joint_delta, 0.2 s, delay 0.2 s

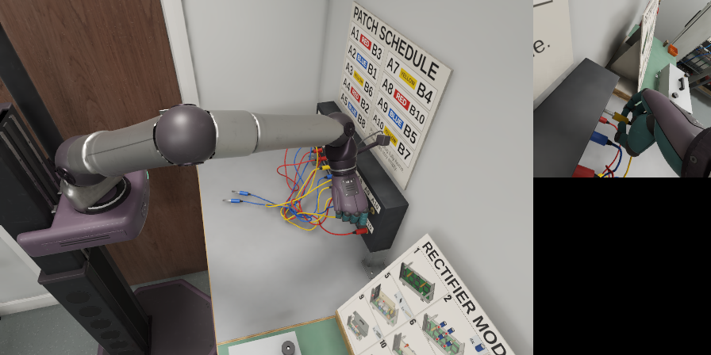R joints 37 63 56 71 99 -77 -58, 668 -168 191, 15 14 -98, -4 -99 -15, 1, tips 17 36 105, 19 58 107, 7 45 62, -10 42 56, -22 42 51. Torso joints 804. Base. Camera 346 -642 836, 15 71 -69, 98 -22 -1

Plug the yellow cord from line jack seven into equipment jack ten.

R520481498554463559580499t502514492i503486491m500500500r500500501l501499501 B500500500
